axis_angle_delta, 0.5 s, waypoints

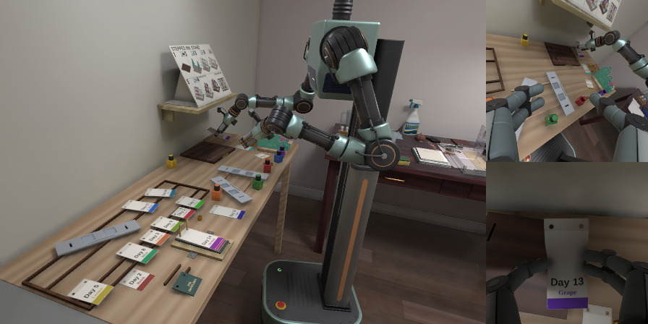R 541 -438 82, 54 -13 -83, -16 -99 4, 47, tips 0 -34 132, 12 29 130, -12 32 131. L 329 74 250, 36 -79 -50, -67 -59 45, 67, tips 0 43 142, 12 -41 143, -12 -41 143. Base. Camera 294 1213 615, 5 -92 -39, -100 -8 5

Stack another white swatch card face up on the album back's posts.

right position: 0.0 0.1 0.1; rotation: -0.96 -0.04 -0.26 0.1; gripper: 4.4; thumb: 0.0 0.2 0.0; index: 0.0 0.0 0.0; middle: 0.0 -0.2 -0.1
left position: 0.0 0.1 0.0; rotation: -0.72 -0.68 -0.12 0.1; gripper: 6.7; thumb: 0.0 0.0 0.0; index: 0.0 0.0 0.0; middle: 0.0 0.0 0.0
base: -2.2 14.0 7.7
